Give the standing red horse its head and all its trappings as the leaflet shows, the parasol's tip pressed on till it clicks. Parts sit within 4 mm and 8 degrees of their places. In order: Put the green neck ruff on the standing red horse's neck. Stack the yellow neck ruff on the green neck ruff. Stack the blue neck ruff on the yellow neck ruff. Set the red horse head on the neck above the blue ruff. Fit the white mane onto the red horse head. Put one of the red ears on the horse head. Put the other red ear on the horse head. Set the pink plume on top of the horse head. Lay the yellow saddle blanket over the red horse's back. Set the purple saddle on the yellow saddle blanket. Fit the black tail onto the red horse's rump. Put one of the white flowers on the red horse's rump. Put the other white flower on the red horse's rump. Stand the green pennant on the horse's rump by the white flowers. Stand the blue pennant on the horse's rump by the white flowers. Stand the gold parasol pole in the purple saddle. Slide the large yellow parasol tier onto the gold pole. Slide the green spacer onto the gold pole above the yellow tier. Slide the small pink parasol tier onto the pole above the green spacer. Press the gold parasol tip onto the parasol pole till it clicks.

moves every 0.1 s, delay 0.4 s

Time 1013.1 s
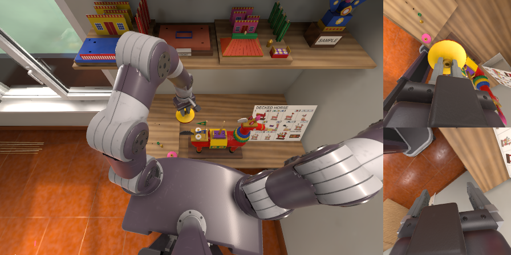C563 R615692283501600501552499585094e603565278 L493664355499600500587501550021e476552316

L551487487
L551490487
L548496489
L540503490
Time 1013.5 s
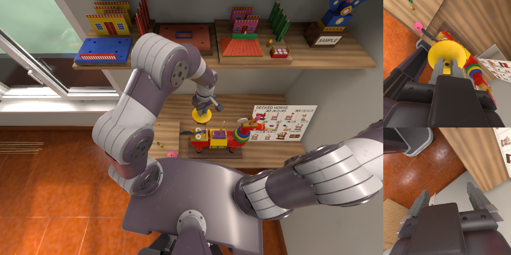C563 R615692283501600501552499585094e603565278 L515656350499600500587501550021e485550310

L526510493
L512513497500500498500
L503509499
hold
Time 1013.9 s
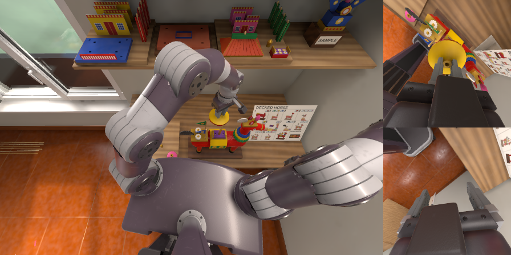C563 R615692283501600501552499585094e602565278 L536654345498600500587501550021e495553308

hold
R499499499
hold
hold
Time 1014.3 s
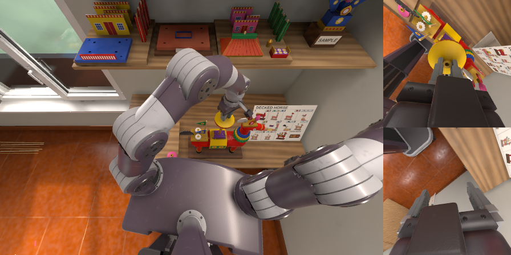C563 R614692283501600501552499585094e602565277 L541658344500600500587500550021e499557308

hold
hold
hold
hold
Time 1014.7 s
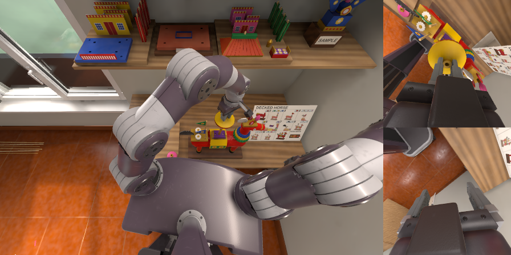C563 R615692283501600501552499585094e602565278 L541658344500600500587500550021e500557309

L498499498
hold
L498499499
hold
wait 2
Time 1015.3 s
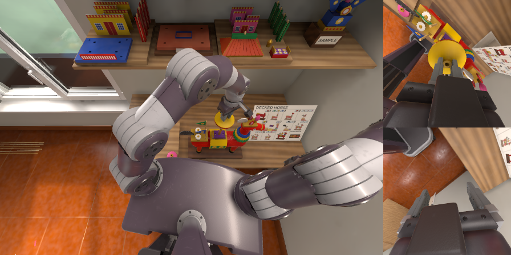C563 R614692283501600501552499585094e602565278 L541658344500600500587500550021e500557308

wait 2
L499500499
L500502498
L500503498
L500504499
L500504499
L499504499
L499503499
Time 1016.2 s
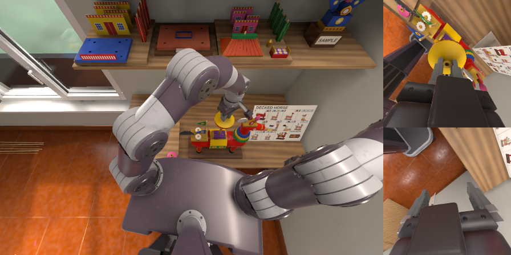C563 R614692283501600501552499585094e602565278 L541658344500600500587500550021e500557308

L498503499
L498504499
L498504499
L499503499
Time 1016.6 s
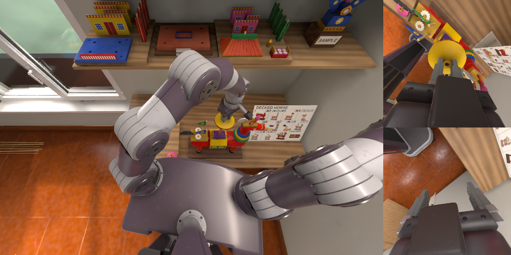C563 R614692283501600501552499585094e602565278 L541661344500600500587500550021e501558309

hold
hold
hold
L499506499
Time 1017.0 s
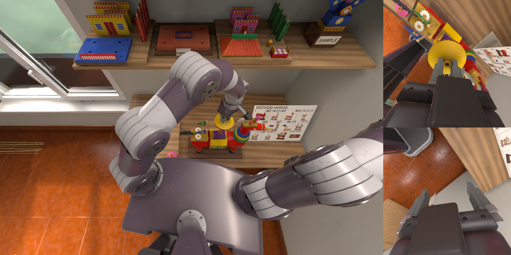C563 R614692283501600501552499585094e602565278 L541662344500600500587500550021e501559309

L499513499
L499519499
L498523499
L498525499
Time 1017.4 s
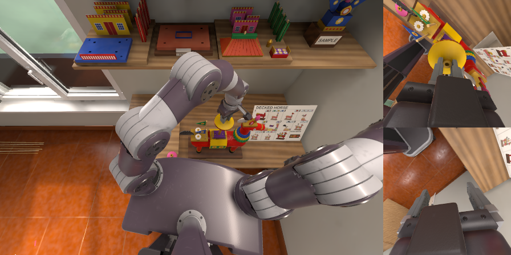C563 R614692283501600501552499585094e602565278 L541663344500600500587500550021e501559310

L499524499
L499522499
L498519499
L499513499
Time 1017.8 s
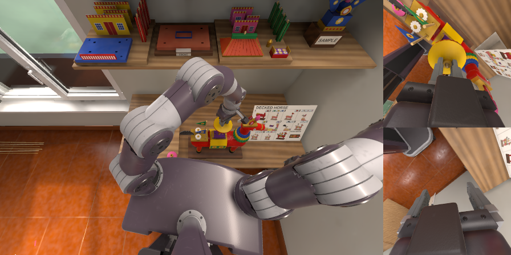C563 R614692283501600501552499585094e602565278 L541672344500600500587500550021e504564312

L499507499
hold
hold
L498500499500500500510
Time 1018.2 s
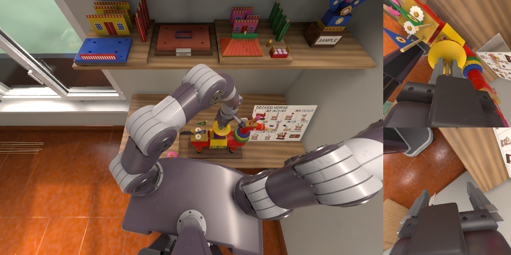C563 R614692283501600501552499585094e602565278 L541682344500600500587500550021e507570314

hold
L499499500
hold
hold
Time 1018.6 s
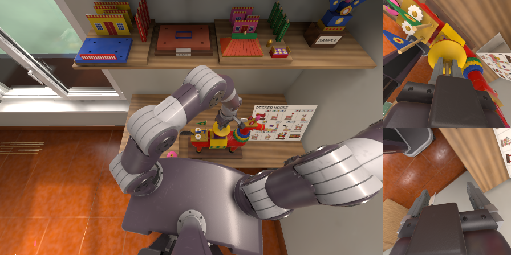C563 R614692283501600501552499585094e602565278 L541683344500600500587500550026e507572315

hold
L499490499
L498480499
L496466500
L492456501500500501495
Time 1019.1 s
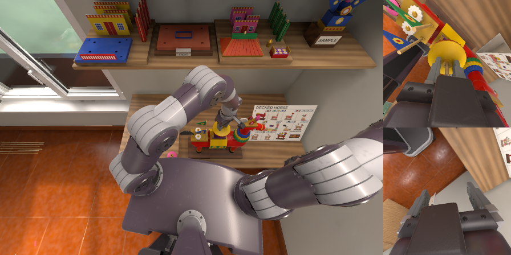C563 R614692283501600501552499585094e602565277 L541683344500600500587500550031e507572314

L484455504
L476462507
L467479509
L458494510
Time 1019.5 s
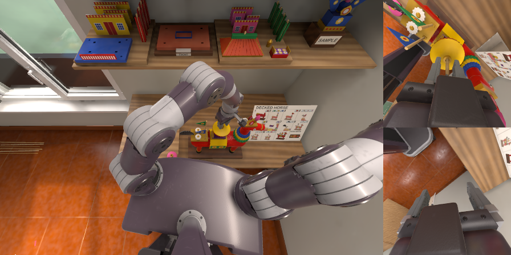C563 R614692283501600501552499585094e602565277 L541675344500600500587500550031e505566313

L450506510
L446512509
L444515507
L444517504
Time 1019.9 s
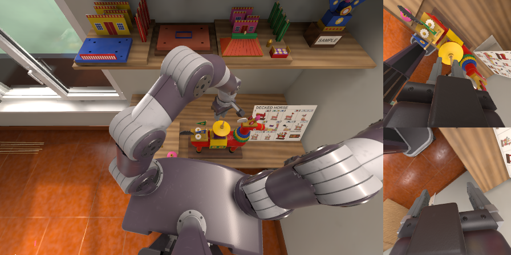C563 R614692283501600501552499585094e602565278 L532660347500600500587500550026e496556311

L444520502
L446522500
L448526498
L451530497
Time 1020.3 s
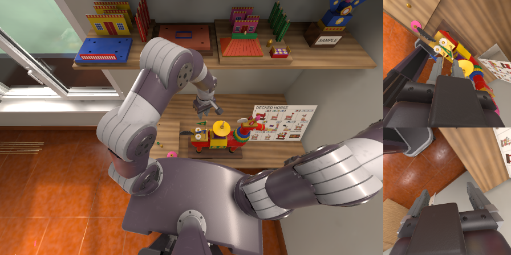C563 R615692283501600501552499585094e602565277 L511664351500600500587500550026e486554314

L454535497
L456538497
L460542498
L464545498
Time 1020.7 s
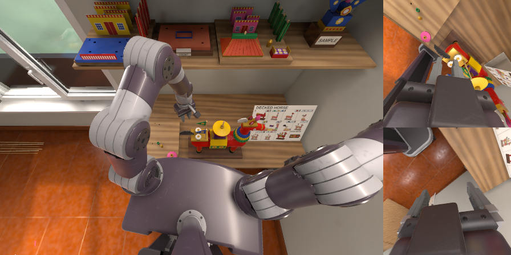C563 R615692283501600501552499585094e603565278 L489674351500600499587500550026e476556319

L467548497
L470548497
L470549498
L470549498
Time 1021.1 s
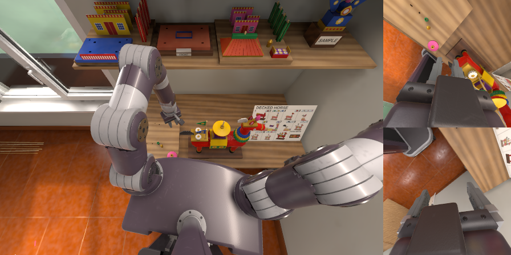C563 R615692283501600501552499585094e603565277 L471690351500600499587500550026e467566329

L470549498
L470549498
L470549498
L471548498
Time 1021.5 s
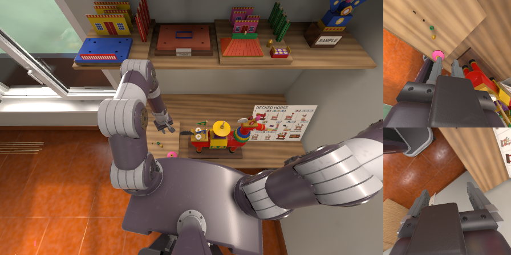C563 R615692283501600501552499585094e603565277 L459710350500600499587500550026e459584338

L473548498
L477545499
L485536500
L492524500
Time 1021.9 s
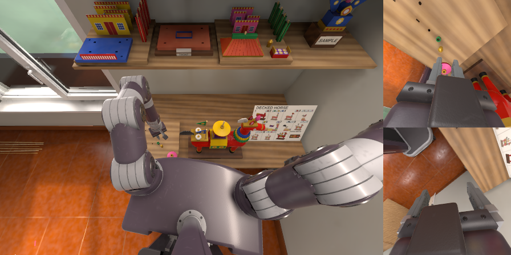C563 R615692283501600501552499585094e603565277 L447731349500600499587501550026e448605342

L497512500
hold
hold
hold
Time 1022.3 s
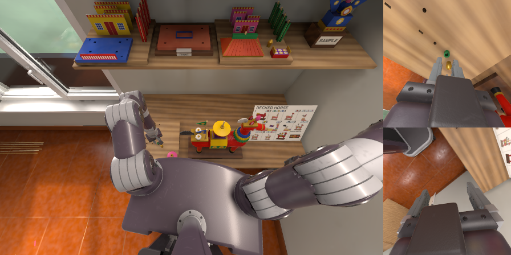C563 R615691283501600501552499585094e603565277 L438750349500600499587500549026e441623341

hold
hold
L500500500
hold
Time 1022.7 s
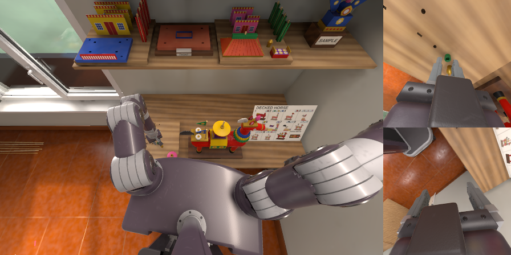C563 R615692283501600501552499585094e603565277 L437753349500600499587500550026e440626341

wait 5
L500507499
L501515498e503516494
L501516498
L500512499501500500500
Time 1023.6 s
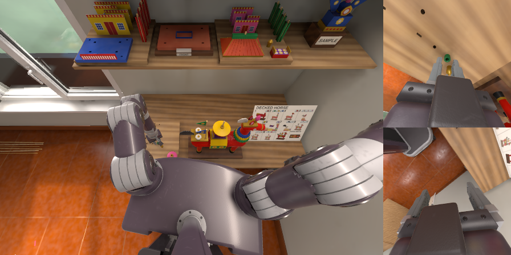C563 R615692283501600501552499585094e603565277 L437753349500600500587500550026e440627341

L500507499
hold
hold
L499499499500500500487
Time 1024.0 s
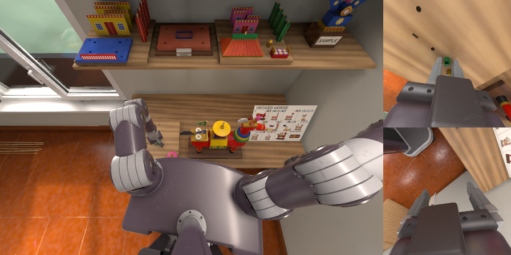C563 R615692283501600501552499585094e603565277 L438759349500600499587500550026e441632339

hold
hold
hold
L500499500
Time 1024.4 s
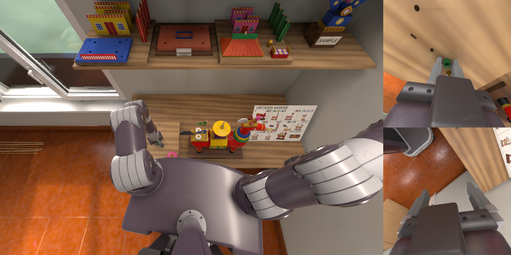C563 R615692283501600501552499585094e603565277 L438760349500600500587500550026e441634339

L500496500
L500493499
L500492499
L499493500
L499496499
hold
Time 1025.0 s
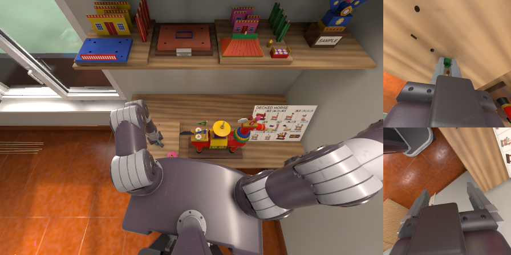C563 R615692283501600501552499585094e603565277 L438760349500600500587500550017e441633339

L500499499
hold
L500498499
L501492499
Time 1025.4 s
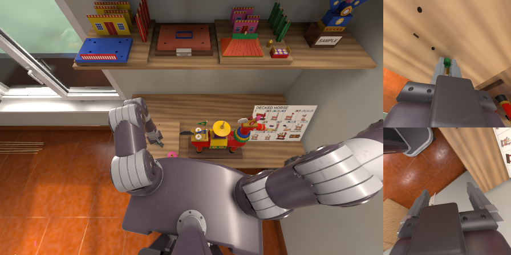C563 R615692283501600501552499585094e603565277 L438757349500600500587500550017e440631339

L503482499e500482508
Re499500500 L509469499e505468511
L516459499
L522453498
L526451497
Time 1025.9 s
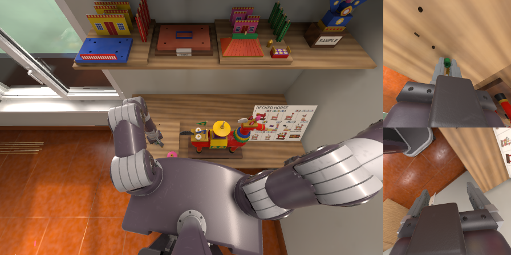C563 R615692283501600501552499585094e603565277 L438755349500600500587500549017e441629340

L527451498
L527451498
L526452498
L526452498499500499500
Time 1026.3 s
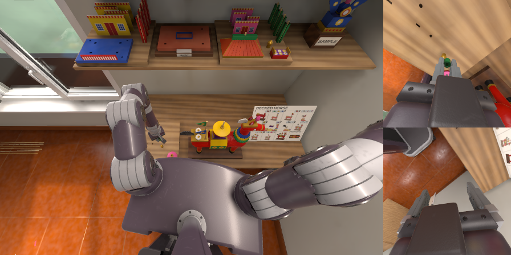C563 R615692283501600501552499585094e603566277 L444741349500600501587500550017e446613343

L526451498e523454477
L526450498e521457471
L527450497
L528451498
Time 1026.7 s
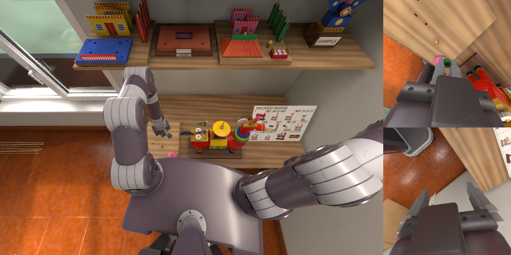C563 R615692283501600501552499585094e603566277 L456717348499600501587500550017e456593342

L532455498
L537459497
L541463497
L545467497
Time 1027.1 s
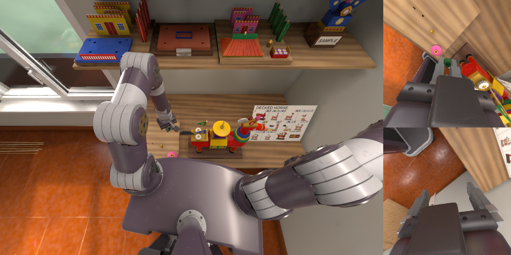C563 R615692283501600501552499585094e603565277 L468696348499600501587500550017e465573332

L547469496
L547470496
L549473496
L551477497
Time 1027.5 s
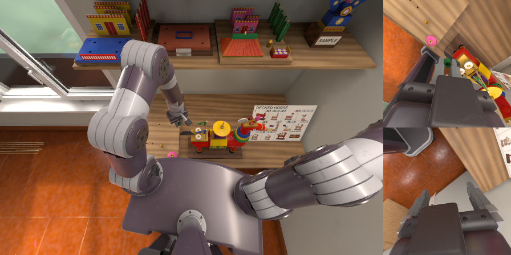C563 R615692283501600501552499585094e603566277 L484679347499600501587501550017e474559321

L553481497
L554483496499500498500
L553484496
L551485496
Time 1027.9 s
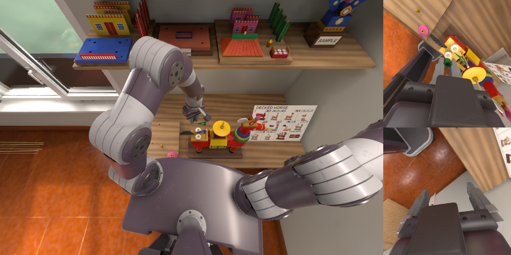C563 R615692283501600501552499585094e602566278 L501669346499600500587501550017e482553313

L547489496
L540495497
L525505498
L512511499
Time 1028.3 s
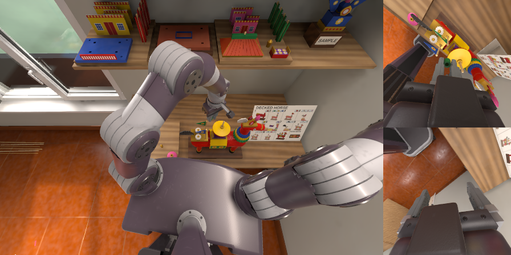C563 R615692283501600501552499585094e602566277 L526661345499600500587501550017e492553309

L504508499
hold
hold
hold
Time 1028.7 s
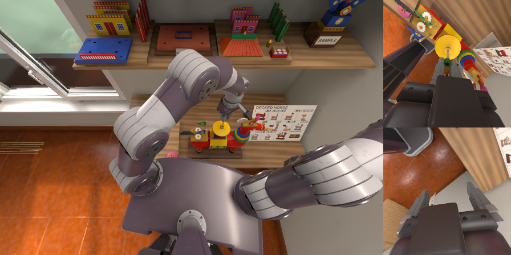C563 R614692283501600501552499585094e602565278 L540661344499600500587501550017e500558309

hold
hold
hold
L498500499
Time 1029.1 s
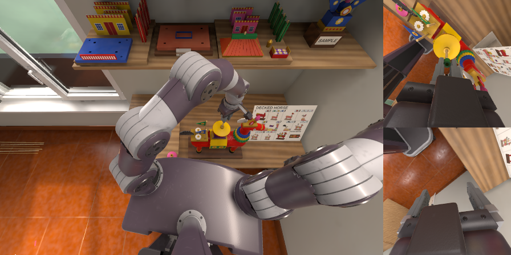C563 R615692283501600501552499585094e602565277 L542662344500600500587500550017e501559310

hold
L498499499
hold
hold
hold
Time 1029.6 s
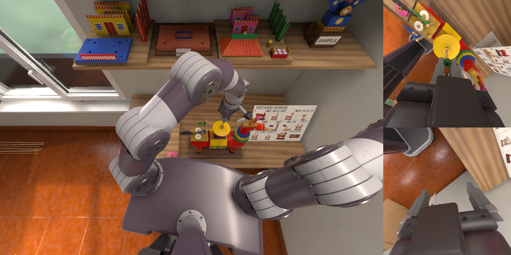C563 R614692283501600501552499585094e602565277 L541662344500600500587500550017e501559310

hold
hold
L498499499
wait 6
L499500498
L499502498
L498503498
L498503499
L499504499
L499504499
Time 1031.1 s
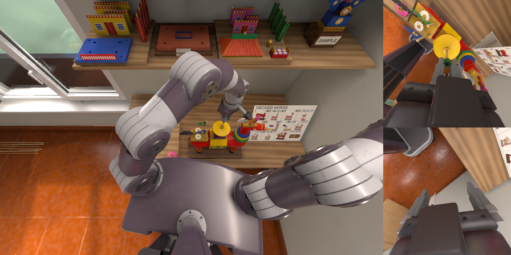C563 R614692283501600501552499585094e602565277 L541662344500600500587500550017e501559310

L499504499
L498504499
L498504499
L498504499
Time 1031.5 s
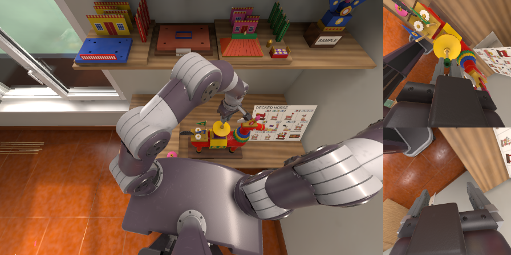C563 R614692283501600501552499585094e602565278 L541664344500600500587500550017e502560310

L499503499
hold
hold
hold
